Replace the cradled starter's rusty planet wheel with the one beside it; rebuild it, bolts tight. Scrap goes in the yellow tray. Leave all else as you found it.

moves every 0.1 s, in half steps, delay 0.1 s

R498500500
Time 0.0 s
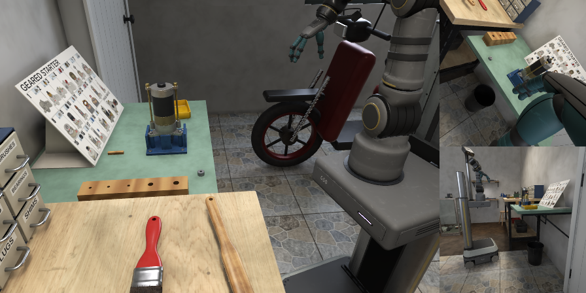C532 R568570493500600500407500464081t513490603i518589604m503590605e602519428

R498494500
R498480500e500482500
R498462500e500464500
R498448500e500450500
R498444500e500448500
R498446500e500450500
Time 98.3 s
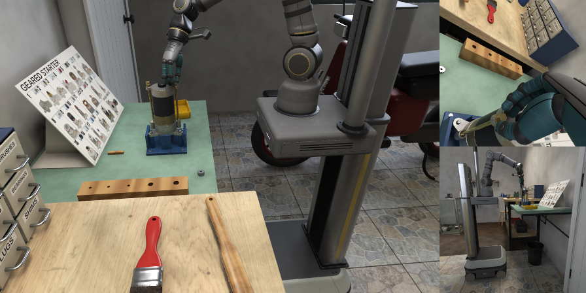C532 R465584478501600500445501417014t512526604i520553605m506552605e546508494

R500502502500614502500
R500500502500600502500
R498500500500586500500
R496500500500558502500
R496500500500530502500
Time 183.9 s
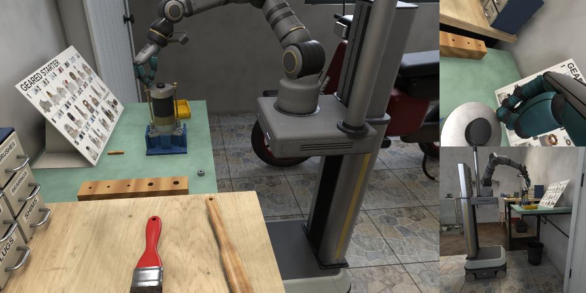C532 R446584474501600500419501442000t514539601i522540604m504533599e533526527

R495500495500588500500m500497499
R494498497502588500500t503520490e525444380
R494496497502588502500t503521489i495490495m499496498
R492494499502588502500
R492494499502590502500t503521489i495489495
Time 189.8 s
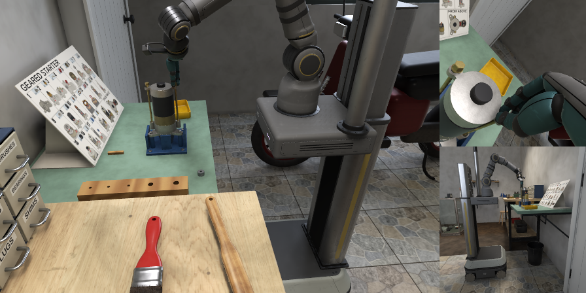C532 R466585478500600499477501597000t520534603i520546606m505544605e541509483

R498498498500366500500t493518492
R498498496500380502500m500499499
R499500494498396502500
R497500492498408502500t487511495
R497500492498416502500t486511496i500486494
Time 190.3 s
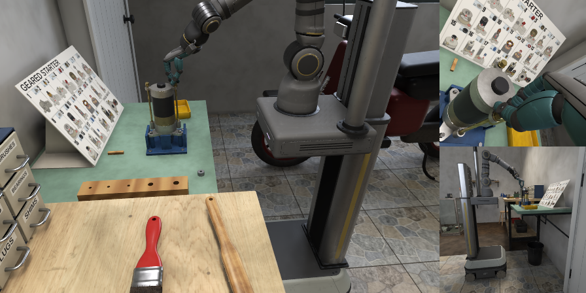C532 R466585479501600501406501535000t531542600i518547606m505537600e561505487

R499500492498422500500
R501500492498424500500t489504499
R503502492498422498500
R505502493498414498500i497490496m500499501
R505502493498406500500t488505498
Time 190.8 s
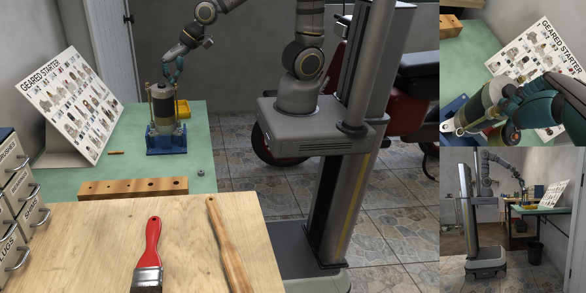C532 R465585479500600501403500474000t528547598i520543605m505537600e561505490

R503500492498396500500
R500498498498382500500i497489496
R500498500496370498500t489506498
R500500502496390500500m499499499
R502500504496436500500
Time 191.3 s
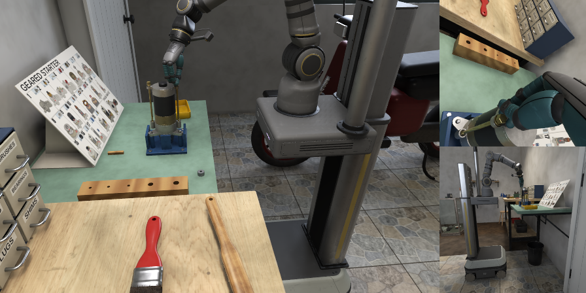C532 R465585478500600501456501410000t526547598i519544606m505536601e545508487

Rt489507497i498487494
R501500506t489502500i499489496m500502501
R499502506500500498500t488493502i500494498m501505503
Rt488490503i500496499m501507504
R499500506500500498500i499497499
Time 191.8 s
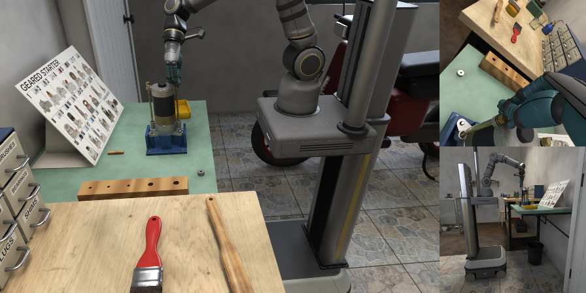C532 R466585477499600500483500402000t527546599i520544606m504537601e538510487

Rt488492502
Ri499498499
R500500502500500500500t489494501i499497499
hold
hold
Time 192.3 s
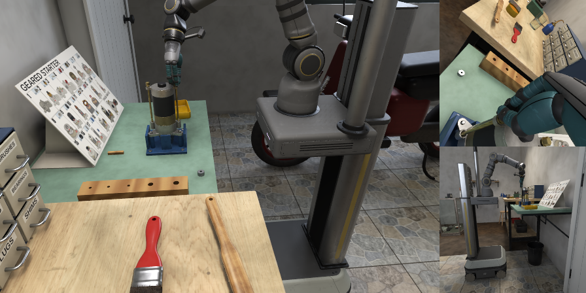C532 R466584478499600500483500401000t523540600i519547607m505542604e538510487

hold
hold
R498502504498526498500t494497503i499496499
R496504503498556496500t493493504i500499500m501504501
R498504504498594496500t492489504i501506501m501509501
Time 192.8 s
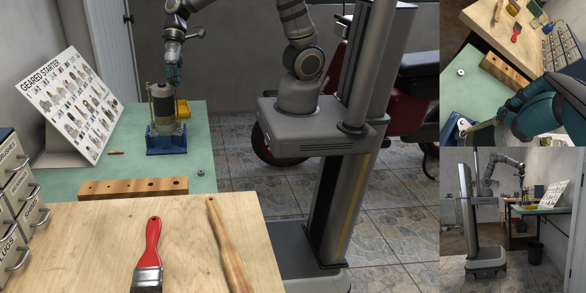C532 R466584478499600500479500402000t522539599i519546607m505542604e539509487

R498506504500616496500t492487504i501507500m500510501
R498504504500618498500t490487503i501509500m500509501
R498502502500606500500t491492501i501509498m500508501
R498500502500594502500t496498501i502508497m500504501
R496500500500586502500t500501501i501508496
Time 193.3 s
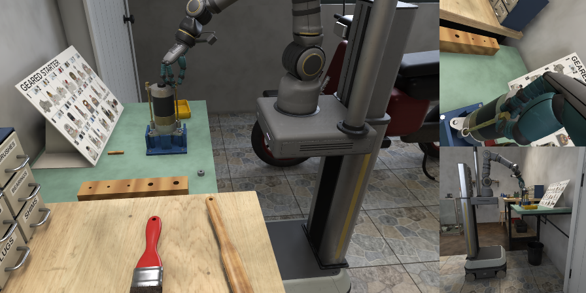C532 R466585478502600500415502447014t513525604i520551608m505552605e556505490

R494500499500578502500i501507496
R494500499498576500500i500502499
R498500500500576500500i499496501
R498500502500584500500i499495503
R498500502502590500500i499495502m500500501
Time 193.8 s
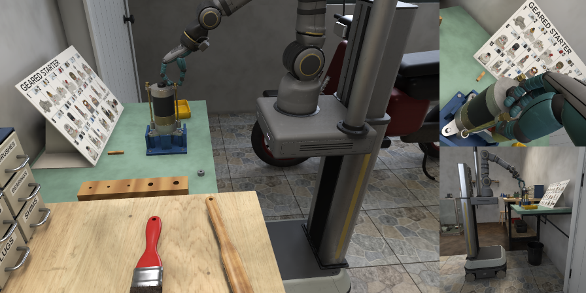C532 R466585478501600499400501507017t512526605i521557604m505554605e562505488

R496500503500602500500
R496500503500616500500m500499500
R496500502502630500500
R498500502502636500500m500499499
R498502502502640500500
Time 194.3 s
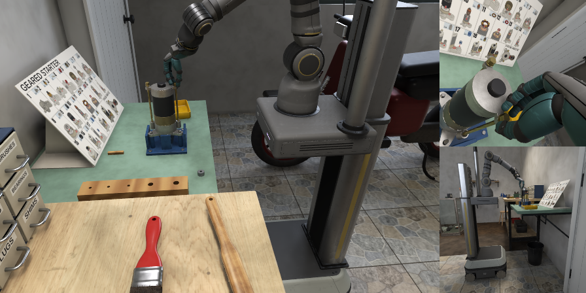C532 R465585478501600499438502579014t513526605i520552605m505554606e551506485

R500502502502640500500
R500502500502638498500
R500502502500638498500
R500500502500620498500
R500498502500574498500
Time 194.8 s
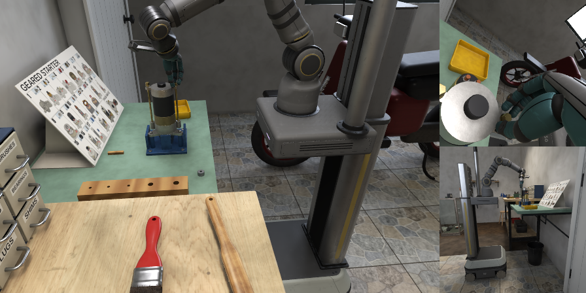C532 R465585478500600499542501591014t512526605i520552605m505553605e527516479

Rt502500500
R500500504500506500500
Rt504499500
hold
R498500502t503505500i500495500m500496500
Rt502504500
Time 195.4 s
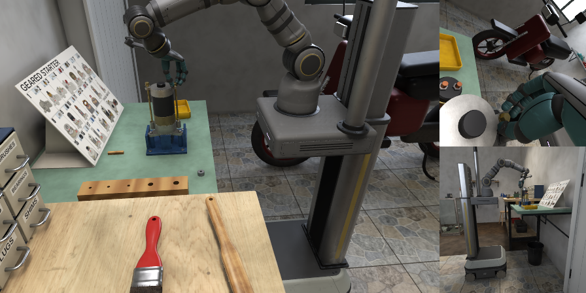C532 R466585478501600500569500573013t511527604i520552605m505553605e522520479

Rt502504500i500494500m500495500
Rt502499500i500494500m500495500
Ri500499499m500495500
Rt502501500i500497499m500499500
Rt502509498i499496498m500498498
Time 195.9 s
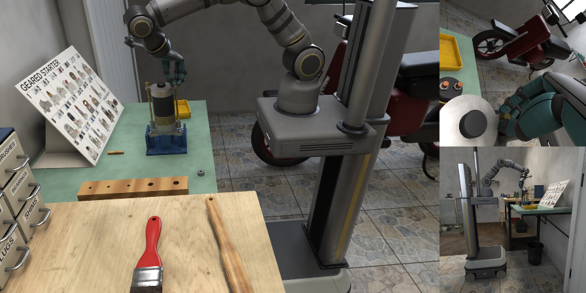C532 R465585478501600500569500573005t511529604i520547606m505547606e522520479

Rt503515495i498493497m500496497
R498500500500484500500t503517494i498491497m500493496
R498500502500442500500t502511496i499494498m500494497
R500500502500402502500
R500500502500378502500
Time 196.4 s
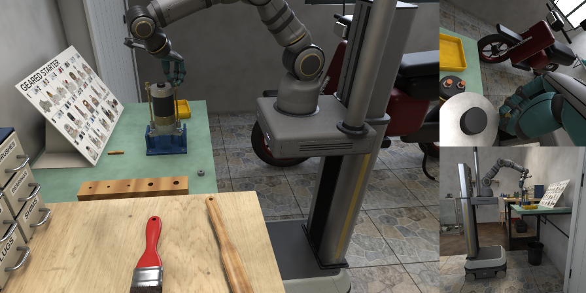C532 R465585478501600500559500581002t511532604i520545605m506548605e524519479

R500498502500372500500t503512496
R498498502500372500500t503514495i498495498m499493497
R498500502500372500500t502513496m499495498
R498500500498372500500t499514495i498492497
R496500500498372500500t497516494m500498499
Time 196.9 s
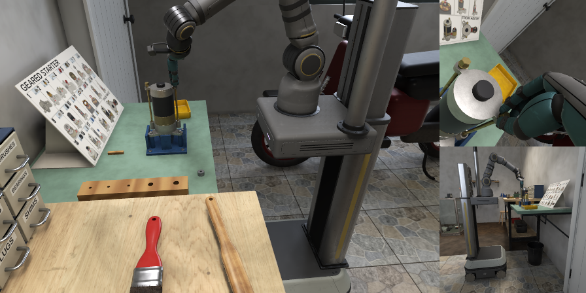C532 R466585478500600500465500594003t515530604i519547606m505545604e544508483

R494502497498374500500t495516494i499489496m500498499
R495502495498380500500t493516494
R493502491498396502500t497515494
R495502491498412502500t503510496i499490496m500497499
R499500492498424502500
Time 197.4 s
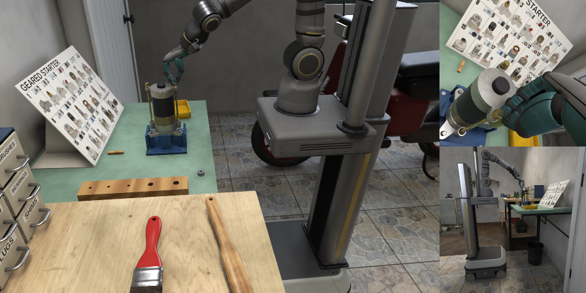C532 R465585479502600500404501526000t512538602i519545605m505544603e561505488

R499500494498426500500
R501500494498426500500
R501500492498424500500
R501502492498416498500
R501502490498400498500
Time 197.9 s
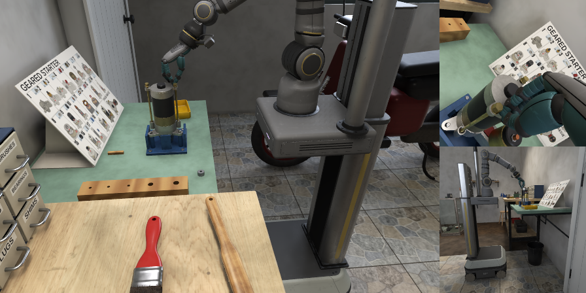C532 R465585479500600501405501468000t513538602i519543605m505543603e560505490

R503502490496382498500t501507497
R503500490496372500500t501499500i500497499m500501500
R503500490496368500500t500496501i501500500m500503501
R505500491496368500500i501501501
R505500491496370498500
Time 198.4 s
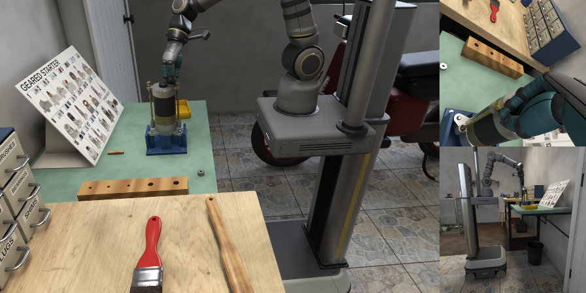C532 R464585479500600501466501406000t512535603i519541604m505543603e542509487

R507500491498370496500t501502500i501502501m500501501
R507500493498370496500t502509497i501501500m500497499
R507500493498370498500t503513496i500501500m500495498
R505500495496388498500t504512496i501503501m500496498
R505500495498430498500t504504499i501507503m500501500
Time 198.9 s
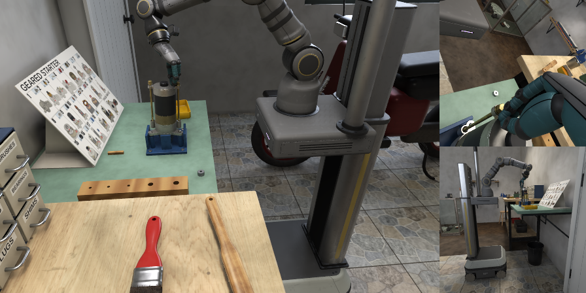C532 R465585479499600501562501422000t510534603i518536602m505544604e521520485

R504502497498470496500t503495501i503514504m500507502
Rt503491502i503517504m500509502
Rt503493501i503519504
Ri503522505
Ri503524506
